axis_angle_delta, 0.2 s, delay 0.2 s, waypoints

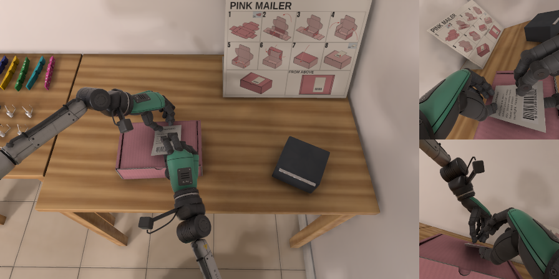R 569 -28 127, 79 37 -49, 56 -10 82, 33, tips 15 21 124, 24 69 126, 6 69 125, -10 40 66, -22 39 60. L 658 -12 101, -5 -21 -98, -62 77 -13, 16, tips 15 -31 124, 21 -62 126, 4 -63 125, -12 -63 122, -27 -65 109. Base. Camera 228 -143 781, 49 0 -87, 0 -100 0

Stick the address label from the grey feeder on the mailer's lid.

right position: 0.0 0.1 0.2; rotation: 0.92 -0.04 0.38 0.1; thumb: 0.1 0.0 0.1; index: 0.0 0.0 0.0; middle: 0.0 0.0 0.0; ring: 0.0 0.0 0.0; little: 0.0 0.0 0.0
left position: 0.0 0.0 0.0; gripper: 1.7; thumb: 0.0 0.0 0.0; index: 0.0 -0.1 0.0; middle: 0.0 0.0 0.0; ring: 0.0 -0.1 0.0; little: 0.0 0.0 0.0
base: 0.0 0.0 0.0
